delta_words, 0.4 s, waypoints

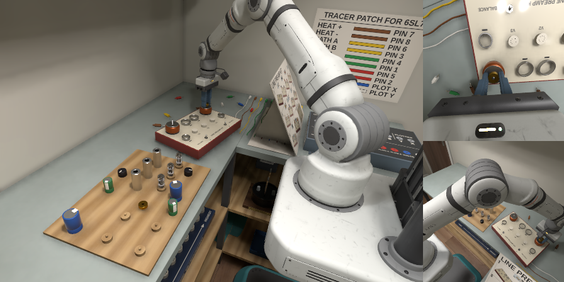R 3 444 1045, 0 100 0, -55 0 -84, 23. Base. Camera 537, 3 52 85, 100 -6 0

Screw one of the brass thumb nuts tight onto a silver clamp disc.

R right 0 cw 4 close 10 B500500500
